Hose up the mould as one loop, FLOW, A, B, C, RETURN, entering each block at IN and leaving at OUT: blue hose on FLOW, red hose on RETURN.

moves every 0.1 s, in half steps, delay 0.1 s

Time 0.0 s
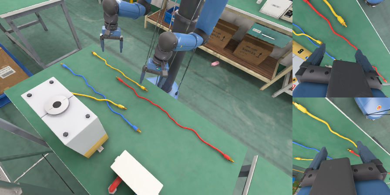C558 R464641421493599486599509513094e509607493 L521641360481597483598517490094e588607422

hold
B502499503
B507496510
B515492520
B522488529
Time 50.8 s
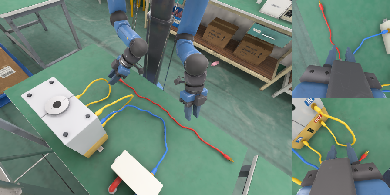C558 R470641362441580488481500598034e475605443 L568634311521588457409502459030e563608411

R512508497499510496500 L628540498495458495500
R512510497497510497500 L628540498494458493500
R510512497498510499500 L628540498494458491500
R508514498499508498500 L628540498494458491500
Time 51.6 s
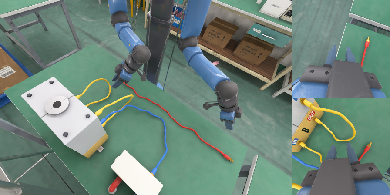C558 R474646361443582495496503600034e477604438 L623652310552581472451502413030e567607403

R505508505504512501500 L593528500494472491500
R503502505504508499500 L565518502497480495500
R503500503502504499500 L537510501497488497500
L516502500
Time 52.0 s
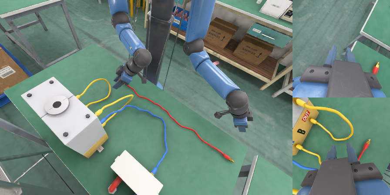C558 R475648362443582501503500600034e478603436 L641657310560577480468500405030e572605395

R499500502500502500500
hold
hold
B500500499
B497504493
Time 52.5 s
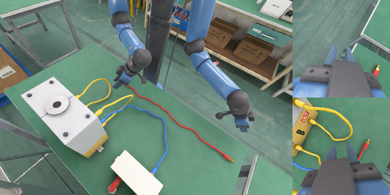C558 R475648362443582502504500600034e478603435 L642657310561577480469500405030e573605394

B493511482
B489519469
B485525457
L506504500 B482530449
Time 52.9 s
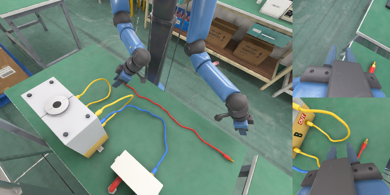C558 R474648365443582505510500600034e482603438 L638657304560577477464500407030e574605392

B480533444
B480535442
B481533443
B483530448
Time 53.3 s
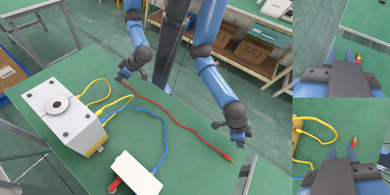C558 R477648376444582515526500597034e497603446 L629657288555577467449500414030e580605385

B485526456
B488520465
B493513477
B497505490
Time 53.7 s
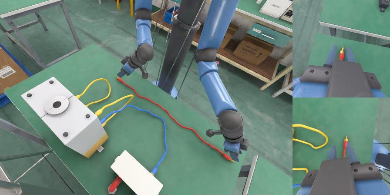C558 R480648383447582522539500592034e509603450 L618658275550577460437500422030e583605378

hold
hold
hold
hold
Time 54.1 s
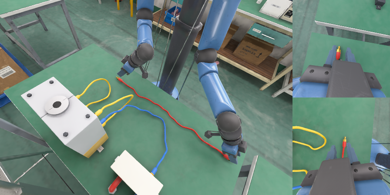C558 R480648384448582523541500591034e511603451 L616657274549577459436500423030e583605378

hold
R493506508502500506500 L501508502
R482518516504502509500 L496516505500498500500
R480542520504502509500 L493524508500496500500
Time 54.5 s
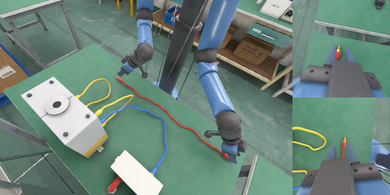C558 R480648385446581524541501591034e511603451 L616658274549577459436500423030e583605378

R480562517504500509500 L493532508
R488572511 L495534506500498500500
R498568501 L498532504
R502550499 L501524502
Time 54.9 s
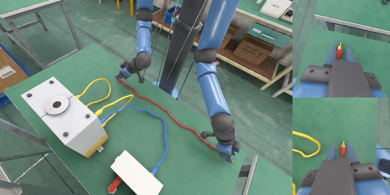C558 R476661389442577527542500591034e510603452 L615665276550577460438500422030e583605378

R503532500 L500516500
R501516502 L500508500
hold
hold
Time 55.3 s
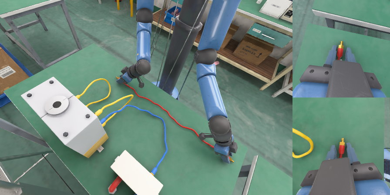C558 R476669389441577527541500591034e510603450 L615669276550577460438500422030e583605377

R500500500500500500466 L500500500500500500470
L500500500
hold
hold
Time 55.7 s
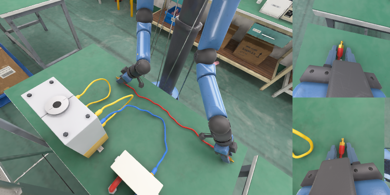C558 R476669389441577527541500591031e510603450 L615669276550577460438500422030e583605377

hold
hold
hold
hold
hold
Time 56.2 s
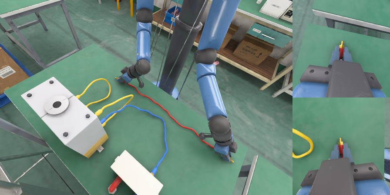C558 R476669389442577527541500591015e510603450 L615669276550577460438500422014e583605377

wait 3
R502482499 L497482502
R505460496500498500500 L489464505500502500500
R503436490499488498500 L462452513502516503500
R494418485499474496500 L433448520505534504500
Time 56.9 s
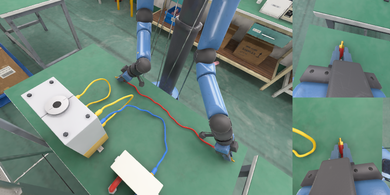C558 R476665388441577526541500591015e510603451 L614665276550577460437500422014e582605379

R483412477499462496500 L403452524505550504500
R474416472501454494500 L384464528506560505500
R467422465501448494500 L374474528506564505500
R462432458499446496500 L373480526505566504500
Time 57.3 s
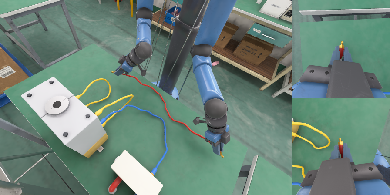C558 R473646383440579509515500599015e510605457 L594655282531580449414501448015e581607391

R460442455499446498500 L372486525502566503500
R456446453500446500500 L371490523500566503500
R453450450498446501500 L369494522497566502500
R452454448498446501500 L369498522495564504500
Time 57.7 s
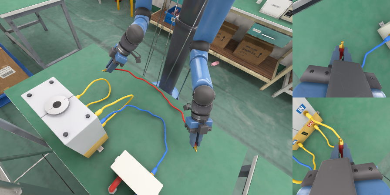C558 R465633374443581485474500597015e508605459 L566651287503582442400500495015e582608399

R450458445498448504500 L367504516495562504500
R446462440496450505500 L368512510494560502500
R441472434495454506500 L370520496492556503500
R439480428495460506500 L377528484494548505500
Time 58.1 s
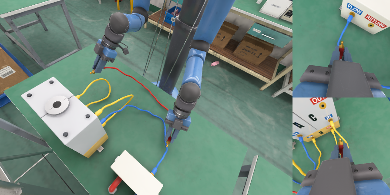C558 R453624361452579462439500579015e503604456 L538652291475579444409500541015e581608398

R442494431496474505500 L398528466495532504500
R447506437497486502500 L422524455498518501500
R463512453 L450516460
R479510471500498500500 L474510472
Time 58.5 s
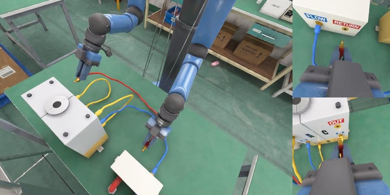C558 R440622346459576450423500564015e495600446 L515658285460577450422500563015e575606385

R492504489 L492504486
hold
hold
R501500502
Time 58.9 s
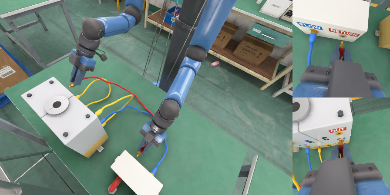C558 R437623342459576450423500563015e493598442 L511659281459577451423500564015e572605380

hold
L499500498
L497500492
L493500488
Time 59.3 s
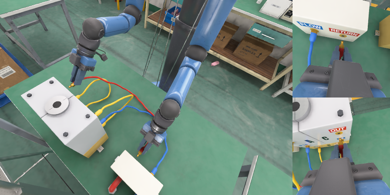C558 R437623342459576450423500563015e493598442 L511659281459577451423500563015e572605380

L491500487
L488498487
L488500487
L489498486
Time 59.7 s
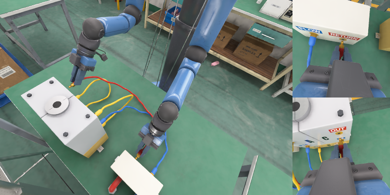C558 R437623342459576450423500563015e493598442 L509660278459577451423500563015e570604377

L489498486
L487496482
L482496476
L480496473
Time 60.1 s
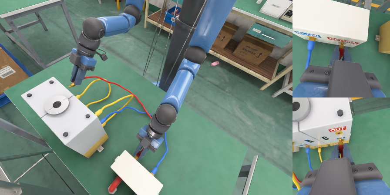C558 R437623343459576450423500563015e493598442 L507660276460578451423500564015e568603374

L476494468
L473494463495500504500
L476494468
hold
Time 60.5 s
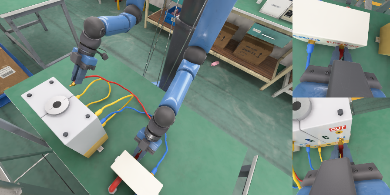C558 R438622343459576450423500563015e494598442 L506660274461579453423499564015e566601370

L485494476
L493496488
L500496497
L504498505
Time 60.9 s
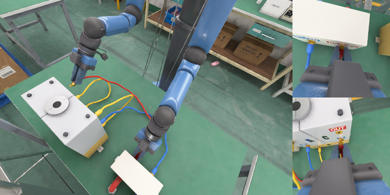C558 R438623343459576450423500563015e493598442 L506660274460578452423500564015e567602371

L505498506
hold
hold
R496498495 L502498503500500500519
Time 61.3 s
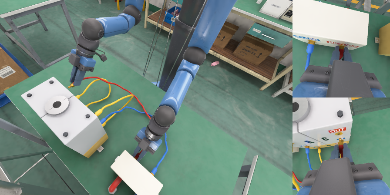C558 R437623342459576450423500564015e493598442 L506660274459577450423500564015e568603373

R492500489 L502498503
R489500486 L501498502
R491500487
R491498487
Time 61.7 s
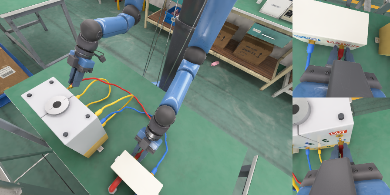C558 R435624340459576450423500563015e492597440 L506660274459576450423500564032e568603373

R489498485
R487498485
R484498482
R481498477
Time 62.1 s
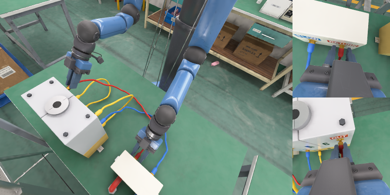C558 R434623338459577450423500564015e491595437 L507659275459576450423500564034e568603373

R477496472
R472496466
R470494463
R472494466
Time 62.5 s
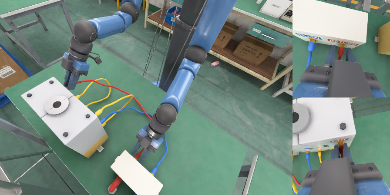C558 R432623336461578452423500563015e488592434 L507659275459576450423500564034e568603373

R473496467
R481496477
R489498488
R498498497
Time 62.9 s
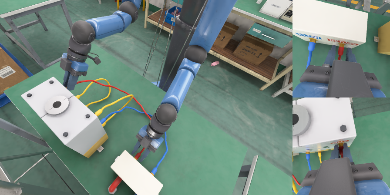C558 R432623335461579452423500564015e488592433 L507659275459576450423500564034e568603373

R504498505
R505500504
L501498502
hold
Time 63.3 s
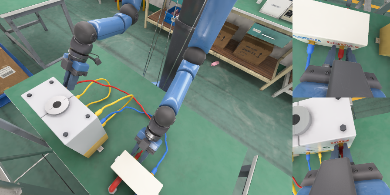C558 R432623335459576450423500564015e490594436 L506660274459577450423500564034e568603373

hold
hold
hold
hold
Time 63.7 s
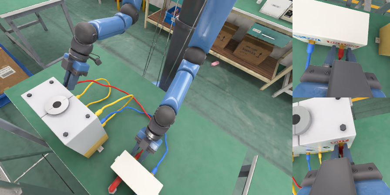C558 R432623335459576450423500564015e490594436 L506660274459577450423500564034e568603373

L502496503
hold
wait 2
R504500505502500499530 L500498500
R502500503 L499498498
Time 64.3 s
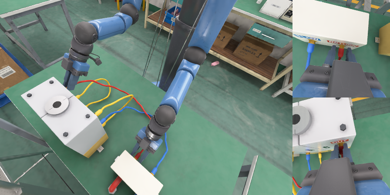C558 R432623335459576449423500564015e490594436 L506659274459577450423500564034e568603373

R501500502
R501498502 L498496501
R509484508 L506484508
R516466518 L515470517
